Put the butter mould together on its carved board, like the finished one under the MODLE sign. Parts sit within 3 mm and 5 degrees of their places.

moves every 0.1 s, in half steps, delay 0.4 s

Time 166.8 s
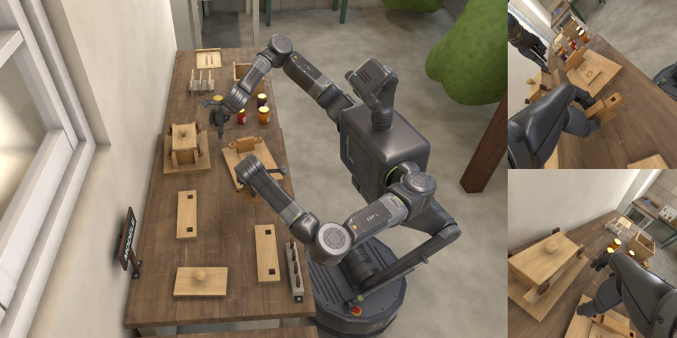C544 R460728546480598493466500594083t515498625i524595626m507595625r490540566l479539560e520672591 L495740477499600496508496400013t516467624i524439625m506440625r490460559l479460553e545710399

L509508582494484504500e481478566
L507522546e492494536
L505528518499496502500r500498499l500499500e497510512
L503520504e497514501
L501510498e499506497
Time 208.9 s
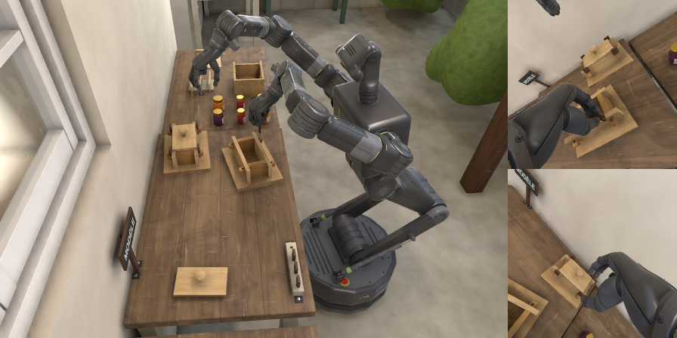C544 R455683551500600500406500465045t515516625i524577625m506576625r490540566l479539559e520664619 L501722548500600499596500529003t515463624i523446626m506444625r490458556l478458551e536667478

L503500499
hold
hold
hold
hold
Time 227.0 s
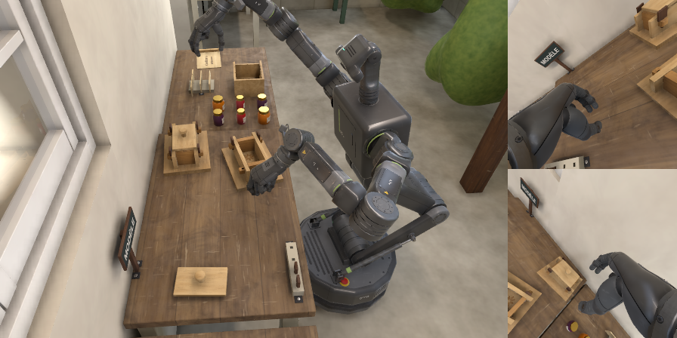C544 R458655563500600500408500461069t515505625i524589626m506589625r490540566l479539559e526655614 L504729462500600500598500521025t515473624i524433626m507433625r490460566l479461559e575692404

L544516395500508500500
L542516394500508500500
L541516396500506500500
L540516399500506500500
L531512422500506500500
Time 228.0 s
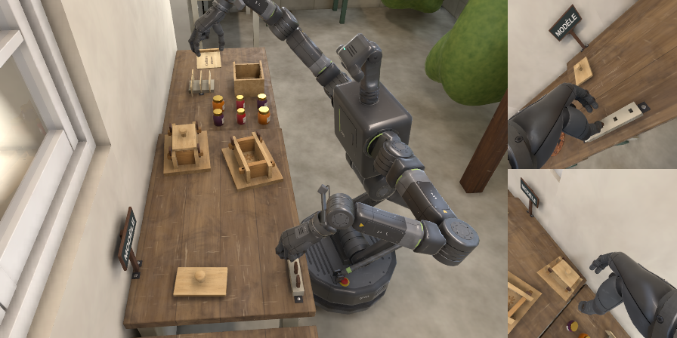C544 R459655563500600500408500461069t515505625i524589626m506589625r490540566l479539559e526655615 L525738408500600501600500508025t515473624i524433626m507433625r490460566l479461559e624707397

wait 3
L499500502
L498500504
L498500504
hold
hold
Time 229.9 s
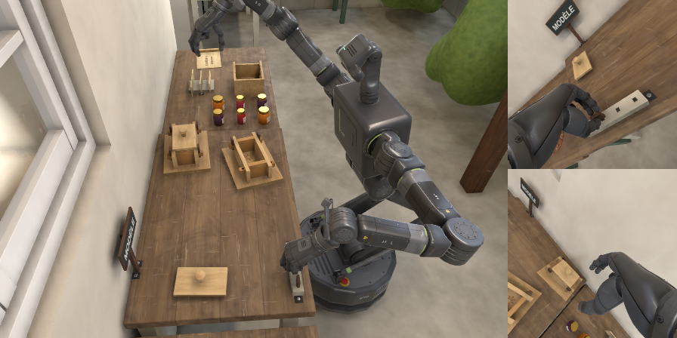C544 R459655563500600500408500461069t515505625i524589626m506589625r490540566l479539559e526655615 L526744404500600500600500506011t515468624i524442626m506441625r490460566l479461559e627708398

Lt501487496i498506498m499504497r500500497l500500498
Lt502485494i498507497m499506496l501500497
L500496500m500506497r500500497
L500482500t502486495i498509497m500507497r500500497l501499497
L501462503r500500497
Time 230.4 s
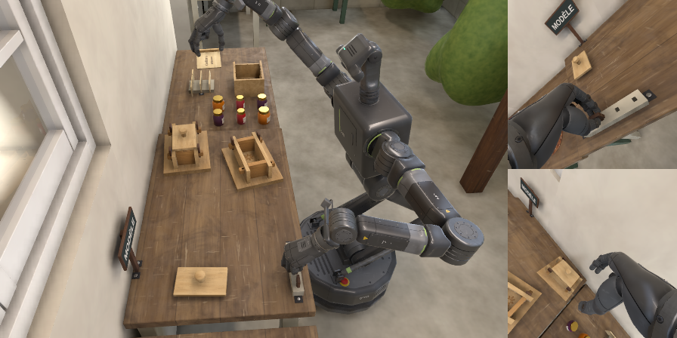C544 R459655563500600500408500461069t515505625i524589626m506589625r490540566l479539559e526655615 L526745404500600500600500506005t515466625i524447626m506445626r490460566l479461559e627708398

L500448513500498500500t501486496r500500497l500500498
L496442531i498508497r500500497l500500498
L492450563500496500500
L488462590500494500500t502485495r500499497l500499498
L485474606500494500500
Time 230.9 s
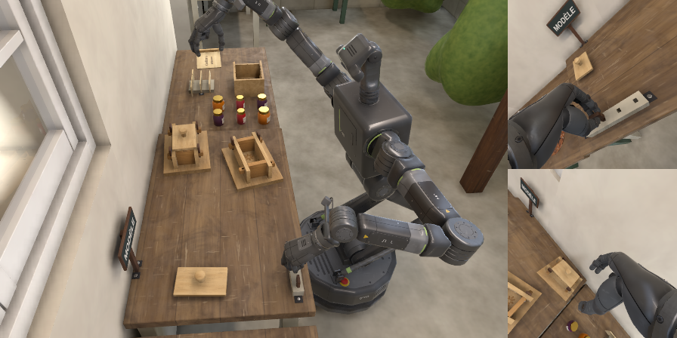C544 R459655563500600500408500461069t515505625i524589626m506589625r490540566l479539559e526655615 L526742404499600500600501506003t515465624i524447626m506446625r490460561l479460555e627708398

L484482608500494500500
Re500502500 L485486610500494500500r500499499l500499499e429474495
L486488608500492500500e420466499
L486488608500492500500e409462505
L485490610501494498500r499499499l500499499e399462511
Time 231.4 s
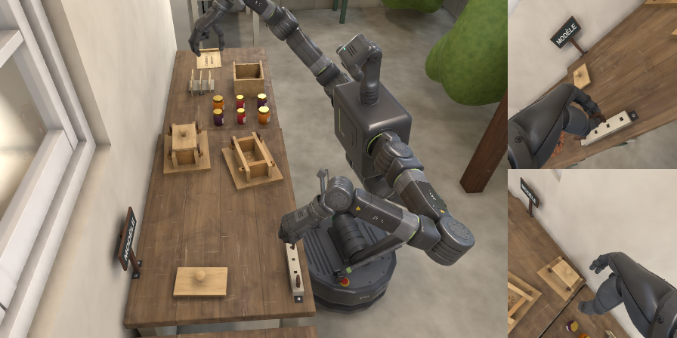C544 R459655563500600500408500461069t515505625i524589626m506589625r490540566l479539559e526655615 L524731419499600500600501510003t515465624i524447626m507446625r490460558l479460553e618705396

L485488610503494499500e394458522
R502500501 L486488608502494501500e391456534
L486488608500492500500e387450546
L486488608500492500500
L486488608500494500500
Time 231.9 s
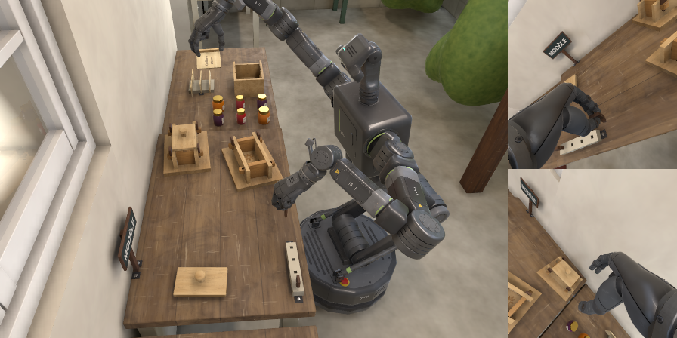C544 R459655563500600500408500461069t515505625i524589626m506589625r490540566l479539559e526655614 L520727450500600499599500516003t515465624i524447626m507446625r490458557l478459551e596697397

L487488607502494501500
L487488607503492499500
L487488609501492498500e415454599
L487490609500494500500
L487494600499494502500
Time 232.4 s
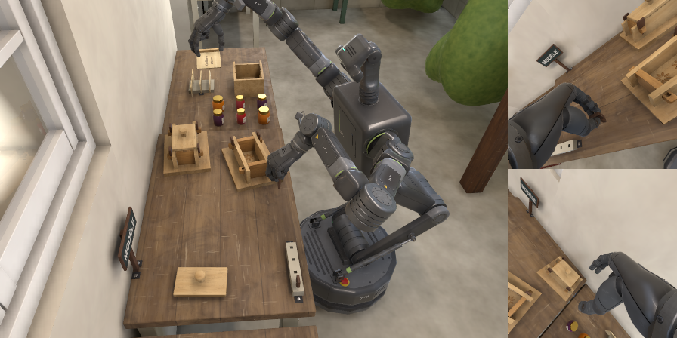C544 R458655563500600500408500461069t515505625i524589626m506589625r490540566l479539559e526655614 L516724479500600499597500522003t515465624i524447626m507446625r490458556l478458551e567685410

L491504578
L495512548502498501500
L499514521
L502510505
L503506499500500500500
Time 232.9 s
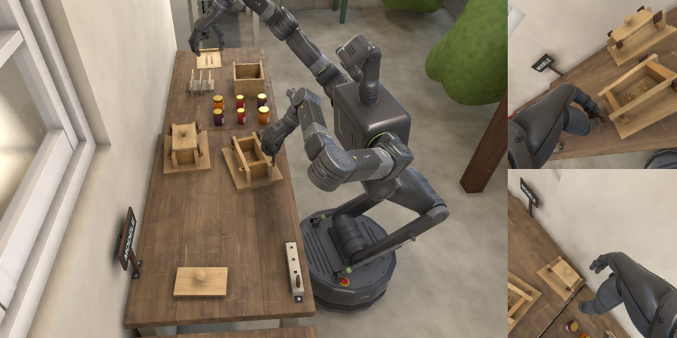C544 R458655563500600500408500461069t515505625i524589626m506589625r490540566l479539559e526655614 L512721507500600500596500529003t515465624i524447626m507446625r490458556l478458551e545674435

hold
hold
hold
hold
hold
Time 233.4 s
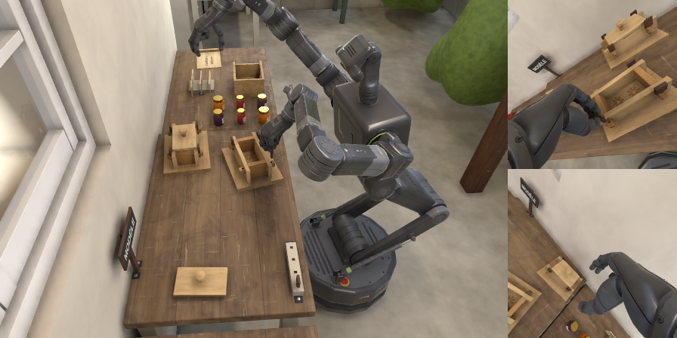C544 R458655563500600500408500461069t515505625i524589626m506589625r490540566l479539559e526655614 L511724513500600500595500530003t515465624i524447626m507446625r490458556l478458551e541675442

L504500497
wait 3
L502500501501494503500
L502502501500490504500
L502502501499490506500e502484510
L502504501500490504500e505480509
L504510500501494503500e507480508
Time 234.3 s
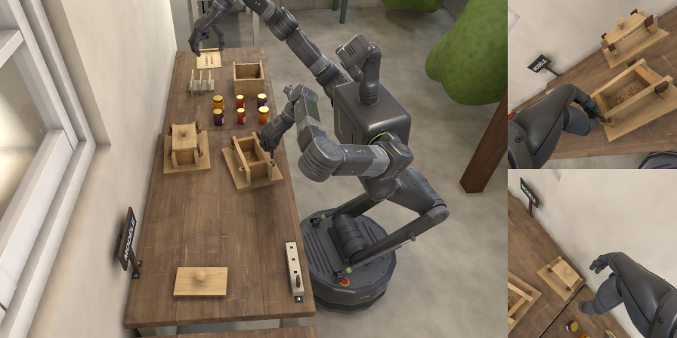C544 R458655563500600500408500461069t515505625i524589626m506589625r490540566l479539559e526655614 L511724513500600500595500530003t515465624i524447626m507446625r490458556l478458551e541675441

L503516499e505488503
L501520498e500498504
L498520499
L500526500
L503532499
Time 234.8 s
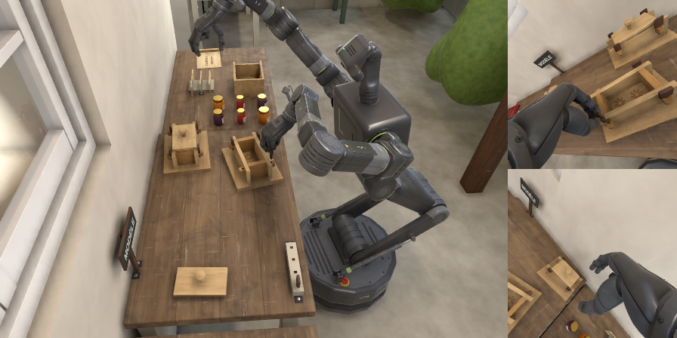C544 R458655563500600500408500461069t515505625i524589626m506589625r490540566l479539559e526655614 L511725513496600500593503537003t515465624i524447626m507446625r490458556l478458551e542671444

L503536499
L503532499
L503520499
hold
hold
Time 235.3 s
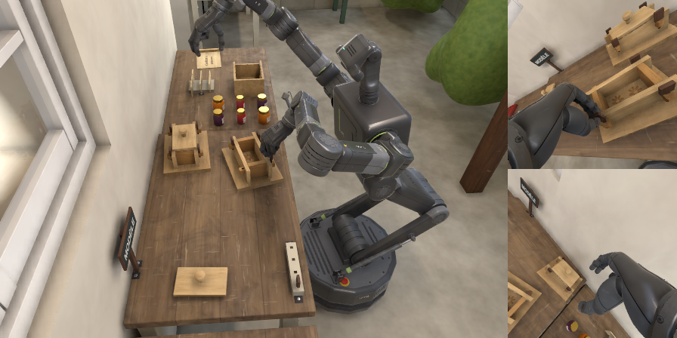C544 R458655563500600500408500461069t515505625i524589626m506589625r490540566l479539559e526655614 L511731513496600500593503537003t515465624i524447626m507446625r490458556l478458551e541673444

L502500501
hold
Lt502492498i499504499m500503499
L503498499t500501500i500501500m500501500
L503496499i500499500m500499500
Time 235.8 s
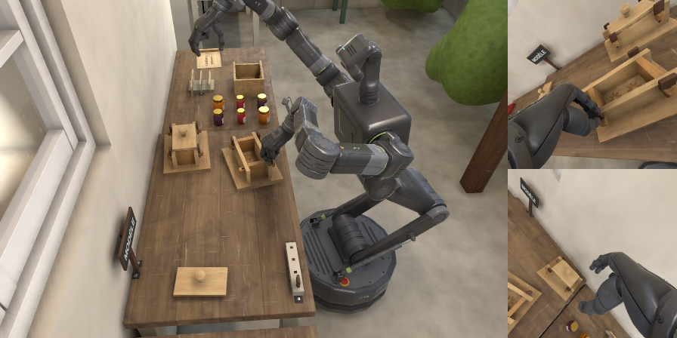C544 R458655563500600500408500461069t515505625i524589626m506589625r490540566l479539559e526655614 L511736513496600500593503537003t515465624i524447626m507446625r490458556l478458551e539675444

Lt500502500i500499500m500498500
L501484498t500501500i500497500m500497500
L501464498t500502500i500497500m500497500
L504446482t500507500i500486500m500491500r500500503l500502503
L509434453500502500500i500488500m500491500r500501504l500501503e546470451
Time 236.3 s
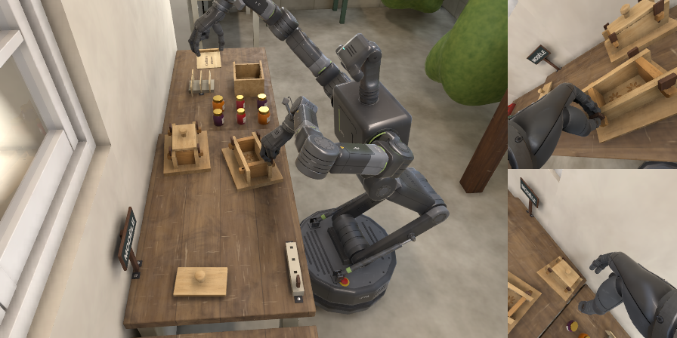C544 R458655563500600500408500461069t515505625i524589626m506589625r490540566l479539559e526655614 L511736513496600500593503537006t515467625i524447626m507445626r490458556l478458551e539675444

L513442422500506500500t500504500i499491499r500502508l501502506
L517466400500508500500l501500504
L518492389499508497500
L517504386499510497500r500500502l500500502
L518510389500510500500r500500502
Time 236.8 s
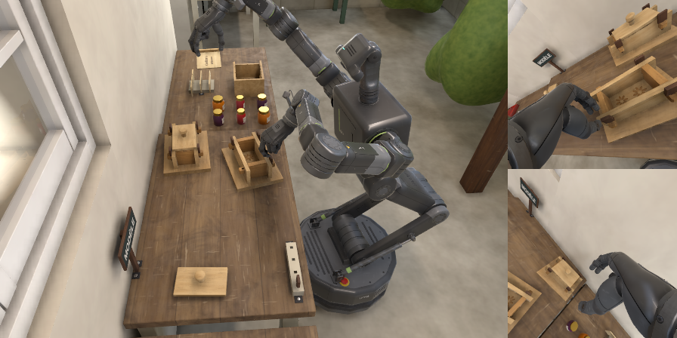C544 R458655563500600500408500461069t515505625i524589626m506589625r490540566l479539559e526655614 L512726509496600500593503537021t515472625i524436626m507436625r490458558l478459553e545671439

L519516387500508500500e606554413
L519518387498508499500l500500501e610554428
L517520386498508499500e615556440
L516520388498508499500
L516520388498508499500l501501501
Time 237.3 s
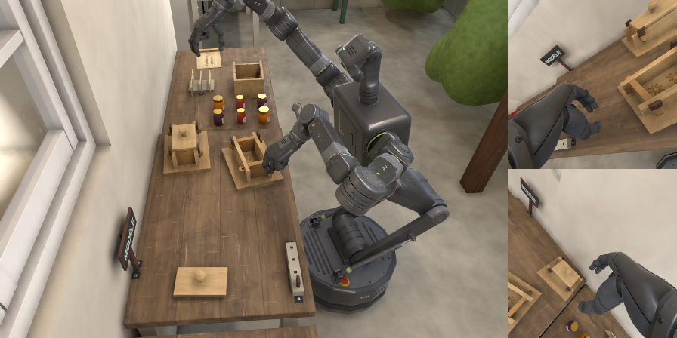C544 R458655563500600500408500461069t515505625i524589626m506589625r490540566l479539559e526655614 L515722481497600501596503529025t515473625i523433625m507433625r490460565l478460558e566679412

L516520388500508500500
L518520389500508500500
L518520389498510499500
L516520388498510499500
L516520388498508499500
